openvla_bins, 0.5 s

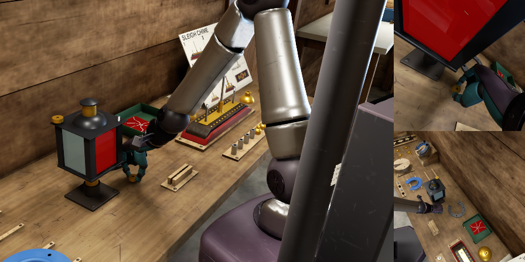R -173 120 1121, -8 88 46, -82 -32 47, 9, tips 15 29 124, 16 62 125, 7 44 65, -9 41 58, -21 41 53. Camera 665, 8 -88 -46

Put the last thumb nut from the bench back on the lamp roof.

135 48 86 128 128 128 0 128 128 128 128 127 127 128 129 127 127 129 127 128 129 127
